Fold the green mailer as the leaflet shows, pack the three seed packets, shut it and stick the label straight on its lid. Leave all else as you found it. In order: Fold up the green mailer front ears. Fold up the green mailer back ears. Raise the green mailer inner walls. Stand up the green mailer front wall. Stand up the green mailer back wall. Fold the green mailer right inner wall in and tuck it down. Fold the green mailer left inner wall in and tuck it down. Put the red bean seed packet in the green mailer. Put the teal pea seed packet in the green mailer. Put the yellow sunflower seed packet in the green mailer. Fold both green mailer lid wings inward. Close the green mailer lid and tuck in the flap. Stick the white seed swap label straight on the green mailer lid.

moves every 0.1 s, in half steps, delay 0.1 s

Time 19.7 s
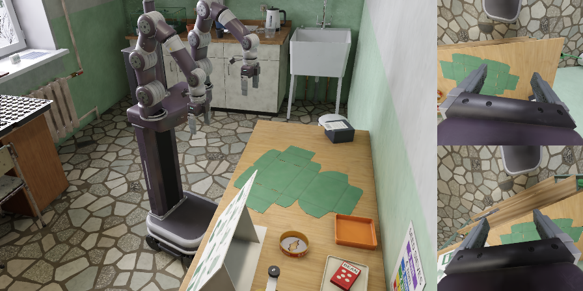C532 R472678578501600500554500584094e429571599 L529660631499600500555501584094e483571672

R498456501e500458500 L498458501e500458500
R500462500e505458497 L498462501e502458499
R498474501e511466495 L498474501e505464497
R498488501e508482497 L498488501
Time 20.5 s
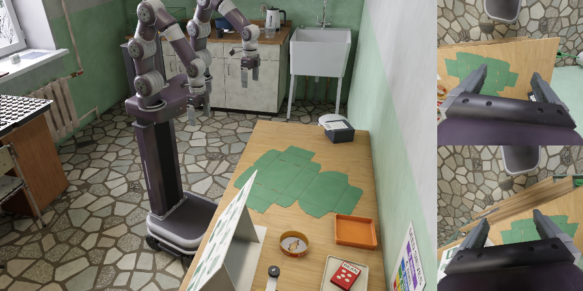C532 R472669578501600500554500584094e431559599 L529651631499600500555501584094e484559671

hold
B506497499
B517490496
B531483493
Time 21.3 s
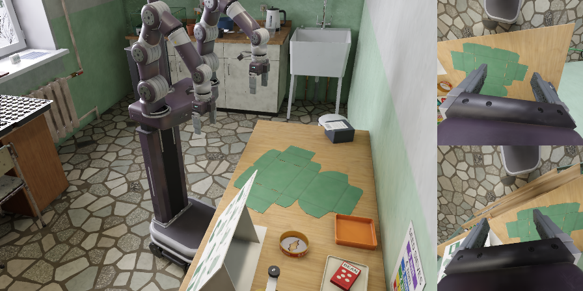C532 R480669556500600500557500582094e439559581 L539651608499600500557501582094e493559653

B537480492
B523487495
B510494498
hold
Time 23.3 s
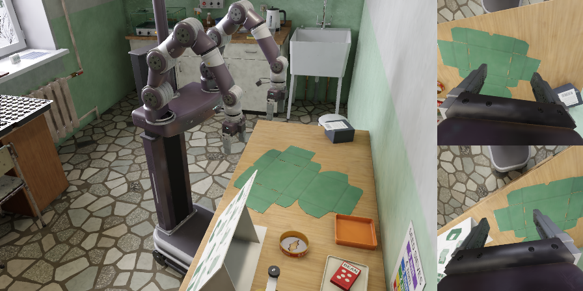C532 R511686546503600505558494581094e470571558 L556681601495600495559507581094e519569628

R546530508 L520554517
R516510505
hold
hold
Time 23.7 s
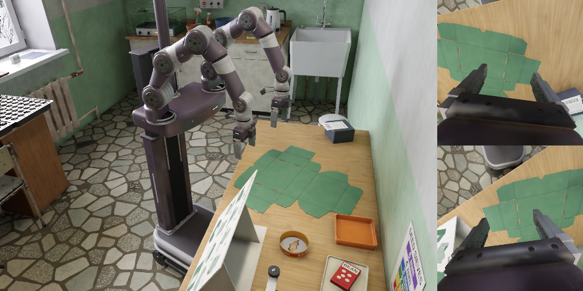C532 R519691547505600507558492581094e478577557 L560691604495600493558509581094e528576627

hold
hold
L500500500
R499498498
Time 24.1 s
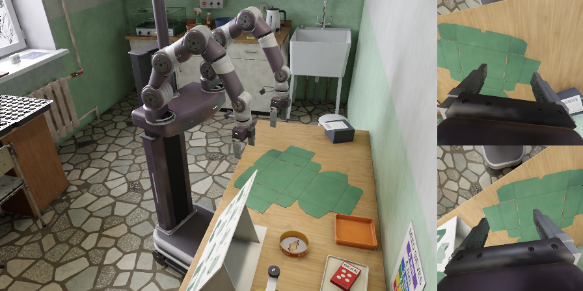C532 R519691547505600507558491581094e478577557 L560691604495600493558509581094e528576627

hold
hold
hold
hold
R493532500 L498536511
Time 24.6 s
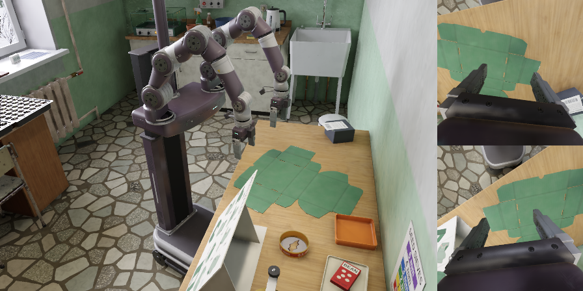C532 R519691547505600507558491581094e478577556 L560691604495600493558509581094e528576627

R484568502500500500487 L497572522500500500487
R481582502 L498586527
R483580500500500500474 L499584526499500498474
R483580500 L496584525
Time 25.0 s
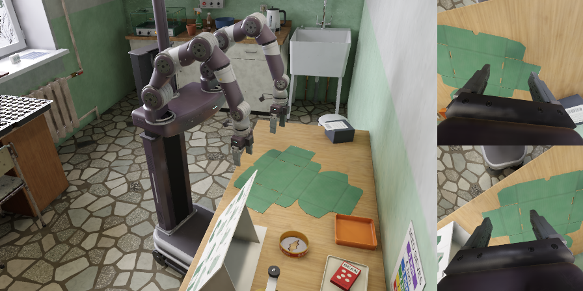C532 R517703547505600507558491581081e483584554 L560704608494600493558509581081e535583626

R483580500499500498490 L495586524499500498489
R487580500 L498586517
R490576497 L498582511
R493546498 L499550506
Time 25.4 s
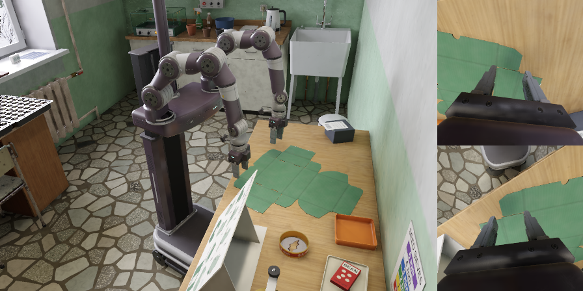C532 R514721547505600507558492581057e490598551 L560723612495600493559509581057e543598625

hold
hold
L497496500500500500497
L497498500500500500497
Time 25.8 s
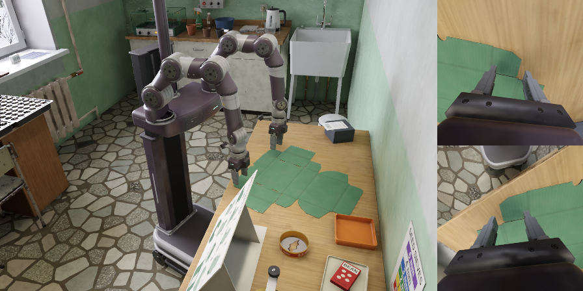C532 R514727547505600507558491581057e491603550 L560729613495600493559509581057e545604625

R500500500
hold
hold
hold
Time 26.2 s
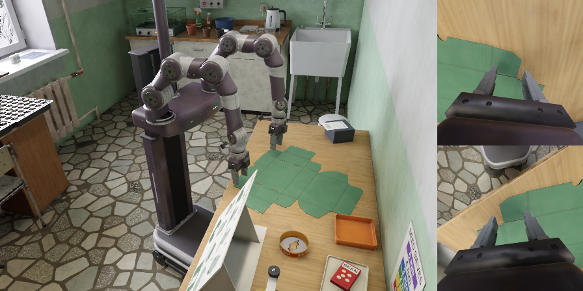C532 R514727547505600507558491581057e491603550 L560729613495600493559509581054e545604625

hold
hold
R496498501 L497498500
L497496500
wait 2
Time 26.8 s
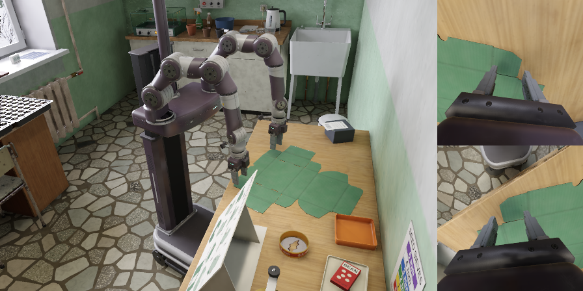C532 R513727547505600507558491581057e491603550 L560729613495600493559509581054e545604625

R498498501
R498502501 L497504500
R497526500 L500528500
R497548500 L501548502
R500544500 L501544502
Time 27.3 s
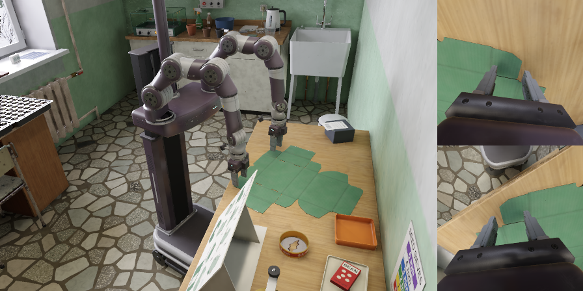C532 R513731547505600507558492581057e492605550 L560733613495600493558509581054e546606624

R500526500 L500526500
R497510500 L498508501
hold
hold
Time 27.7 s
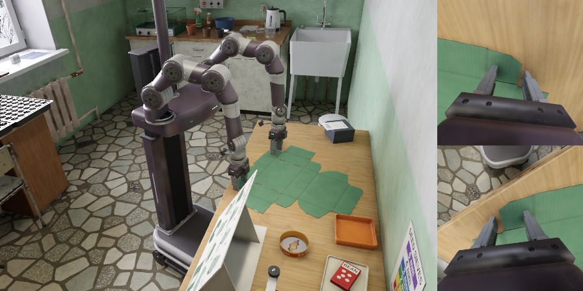C532 R513736547505600506558492581056e493612550 L560737613496600493559508581053e547611624

R498506501
R498510501 L497506500498500501503
L497506500498500501503
hold
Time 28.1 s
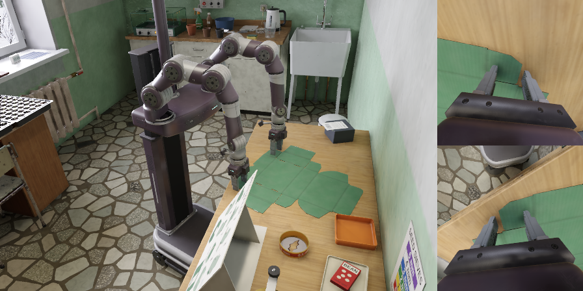C532 R513736547505600506558492581056e493612550 L560737613496600494559508581055e547611624

R498510501
hold
hold
hold
R503506508 L494504495
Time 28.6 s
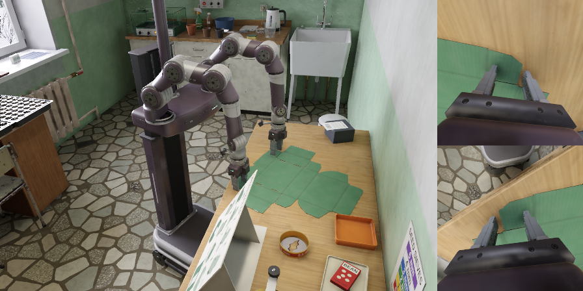C532 R513736547505600505558493581056e494612550 L560737613496600494559508581055e547611623

R508502514 L489502488
R509502516504500499497 L488502487
R511500514 L490502487
L494502489497500502497
